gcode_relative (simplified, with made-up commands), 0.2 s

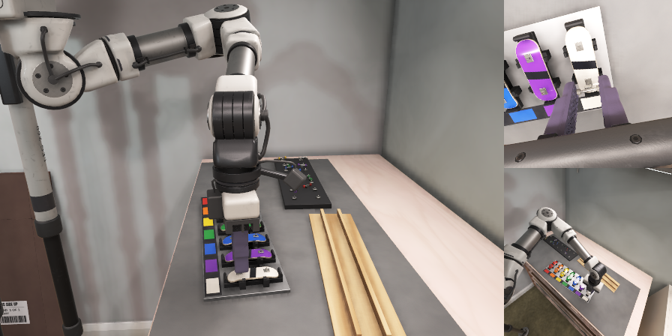R 551 -241 59, 0 0 -100, -1 -100 0, 24. Base. Camera 500 -749 375, 13 94 -31, 99 -15 -2

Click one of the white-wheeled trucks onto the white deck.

G91 G1 X0.9 Y-0.3 Z-4.1 A0.0 B0.0 C0.0 S0.5
